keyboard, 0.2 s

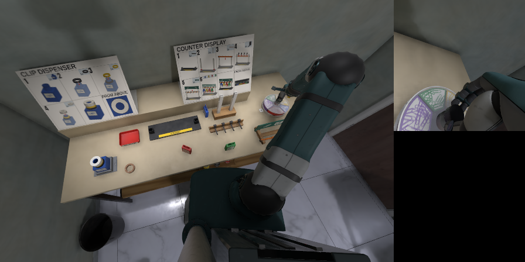R 502 714 602, 0 100 0, 53 0 85, 24, tips 15 26 124, 24 65 125, 6 66 125. Base. Head 2 62. Camera 804, 0 88 47, 100 0 0

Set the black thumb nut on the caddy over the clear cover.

> f4 x15 thumb -1 0 0 index 0 1 1
